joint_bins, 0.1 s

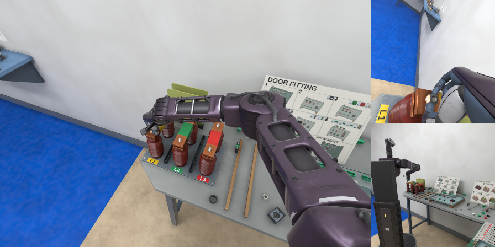R joints 78 15 -104 74 55 -42 48, 583 49 166, -1 0 -100, 86 50 -1, 8, tips 14 24 91, 15 51 92, 5 38 53, -9 35 47, -18 35 43. Torso joints 815. Base. Head -9 49. Camera 128 -13 714, 65 -10 -75, -15 -99 0

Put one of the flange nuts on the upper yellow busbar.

124 121 133 127 116 101 162 0 128 128 128 128 128 128 128 128 128 128 128 128 128 128 128 128 128 128 128 128 128
